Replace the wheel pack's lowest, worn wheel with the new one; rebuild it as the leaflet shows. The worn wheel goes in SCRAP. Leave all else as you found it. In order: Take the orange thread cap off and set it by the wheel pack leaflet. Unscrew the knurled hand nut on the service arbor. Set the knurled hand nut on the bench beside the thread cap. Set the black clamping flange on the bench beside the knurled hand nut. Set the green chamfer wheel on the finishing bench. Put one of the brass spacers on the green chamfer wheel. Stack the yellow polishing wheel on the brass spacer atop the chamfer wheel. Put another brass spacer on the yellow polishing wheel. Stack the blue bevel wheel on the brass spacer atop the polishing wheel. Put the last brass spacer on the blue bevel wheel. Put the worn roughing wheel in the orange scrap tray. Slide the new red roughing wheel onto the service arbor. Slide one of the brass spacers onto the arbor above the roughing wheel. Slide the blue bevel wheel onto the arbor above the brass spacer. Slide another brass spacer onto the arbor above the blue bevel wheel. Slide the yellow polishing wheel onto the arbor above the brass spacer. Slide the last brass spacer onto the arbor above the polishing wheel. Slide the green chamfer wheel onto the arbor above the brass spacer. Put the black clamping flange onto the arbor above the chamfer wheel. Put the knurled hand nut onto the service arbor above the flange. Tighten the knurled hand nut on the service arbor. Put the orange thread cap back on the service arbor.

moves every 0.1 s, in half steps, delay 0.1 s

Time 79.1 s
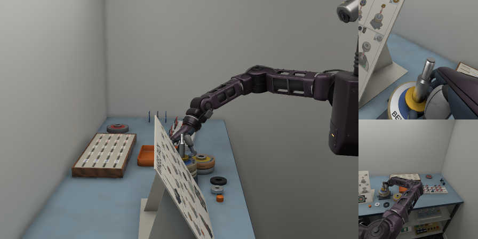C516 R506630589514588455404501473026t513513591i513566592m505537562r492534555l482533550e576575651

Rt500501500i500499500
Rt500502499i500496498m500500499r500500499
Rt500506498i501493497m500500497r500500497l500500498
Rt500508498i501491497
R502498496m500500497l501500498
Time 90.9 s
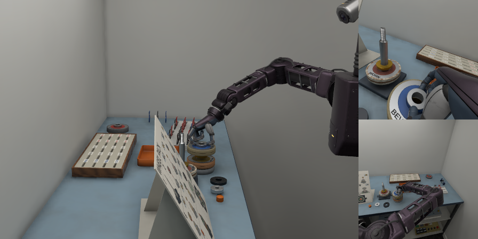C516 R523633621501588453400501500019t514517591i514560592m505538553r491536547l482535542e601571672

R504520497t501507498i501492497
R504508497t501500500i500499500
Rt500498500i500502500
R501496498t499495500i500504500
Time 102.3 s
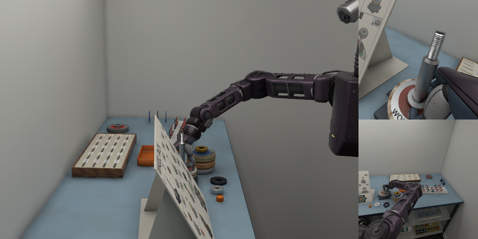C516 R506639589513588455404501473021t514516591i514562591m505537562r492534555l482533550e575580650

Rt500502500i500500501
R504502497i500496499m500500499l500500499
R504502497t500507498i501491497m500500497r500500498l500500498
Rt500512497i502487495
Rm500500497r500500497l501500498
Rt500514496i502485494m500500497l501501498
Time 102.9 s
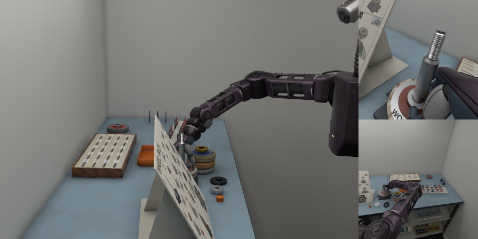C516 R505639589513588455404501473019t514517590i514560591m505537559r492534553l482533548e575580650

Rr500500498
Rm500500497r500500498l500500498
R504500497
R504488497i503485494m500500498r500500498l500500498
R504470497m500500498r500500498e499474502
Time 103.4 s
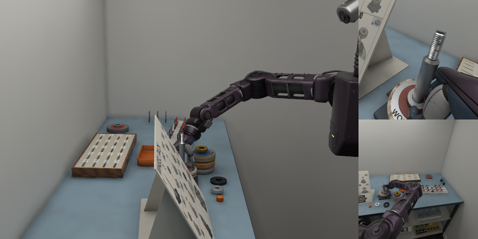C516 R506638589514588455404501473018t514517591i514561592m505537555r492534550l482533545e575579650

R501440498
R503414499t502513496m500501498r500501498l500501498
R503400499
R503396499
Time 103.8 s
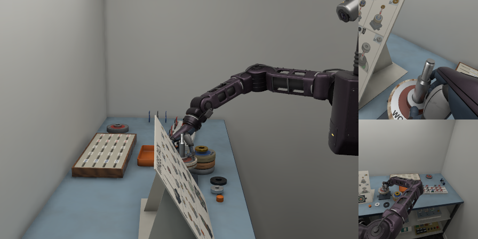C516 R506626589513588455404501473019t513517591i515560592m505537553r492535548l482534543e576571652

R503396499
R504398497r499501499l500501500e508450502
R504400497e507452499
R502406496e508456497
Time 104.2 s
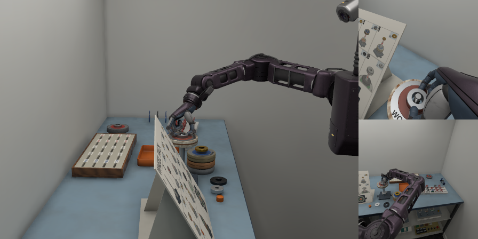C516 R506607589513588455404501473019t513517591i515560592m505538553r491535547l482535543e578562653

R502424496e504466495
R501446498
R501470498
hold
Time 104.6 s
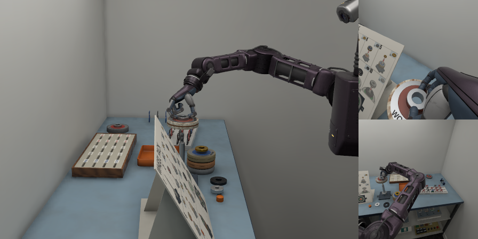C516 R506596589513588455404501473019t513517591i515560592m505538553r491535547l482535543e579557652

hold
hold
B500498501
R504496497 B500494504
Rt503514495r500501500 B501487509
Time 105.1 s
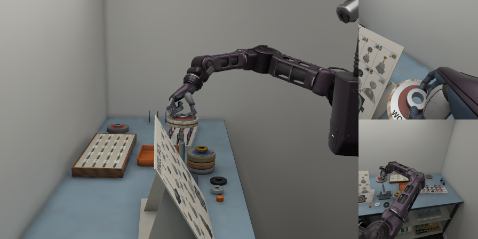C516 R506596589514588455404501472019t513517591i515560592m505538553r491535547l482535543e578557653

B501479514
B502471518
B502465522
B503458527
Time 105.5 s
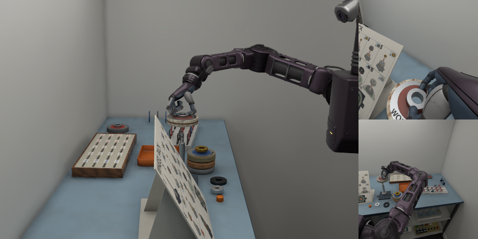C516 R506595593516588456405501468019t515517591i515560592m505538553r491536547l482535543e575557660

B503453530
B503448534
B504444536
B505440539
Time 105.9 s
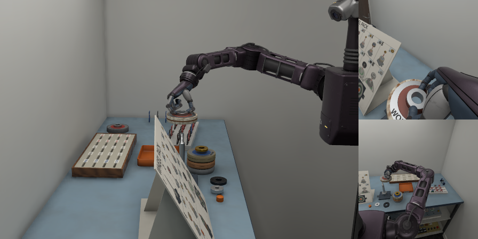C516 R505596600520588457409501459019t515517591i515560592m505538553r491536547l482535543e568557674

B505437541
B505435542
B505434543
B505433543
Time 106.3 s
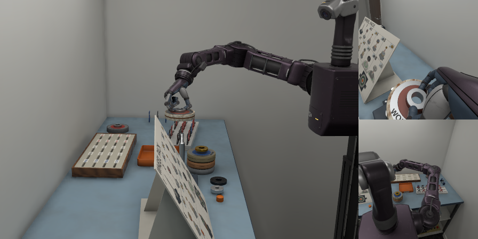C516 R503595610525588460414501448019t515517591i515560592m505538553r491536547l482535543e556557690

B505434543
B505435542
B505438540
B504440538
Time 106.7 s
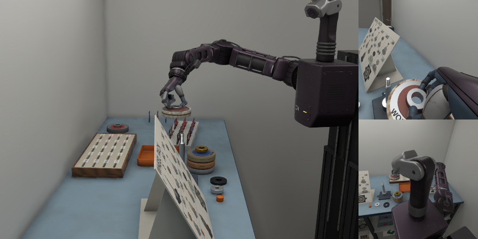C516 R500596619530588463421501438019t515517591i515560592m505538553r491536547l482535543e543557705

B504444536
B504449533
B503454530
B502460526
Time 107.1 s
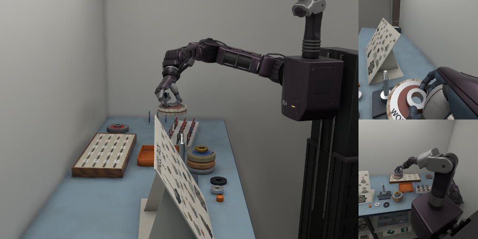C516 R496596627534588467428501430019t515517591i515560592m505538553r491536547l482535543e531557716

B502466523
B502472518
B501479513
B501487508
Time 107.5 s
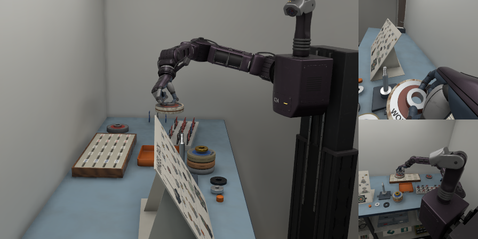C516 R494596631535588468432501427019t515517591i515560592m505538553r491536547l482535543e524557722

B500494504
hold
hold
hold
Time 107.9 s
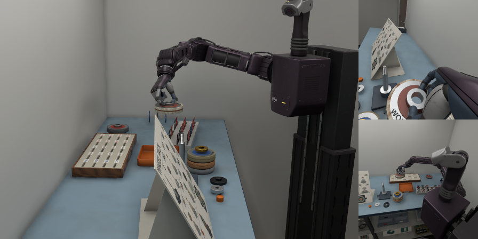C516 R494595630535588469432501426019t515517591i515560592m505538553r491536547l482535543e523557722

hold
R498504508
R495514515500498500500
R486532531500494500500
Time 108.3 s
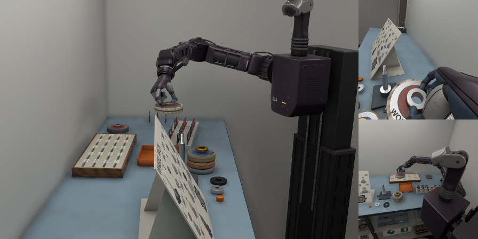C516 R493598632535588469433501426019t515517591i515560592m505538553r491536547l482535543e523558724

R476546546500492500500
R468562558502490501500
R469570563502490501500
R474574552500492500500
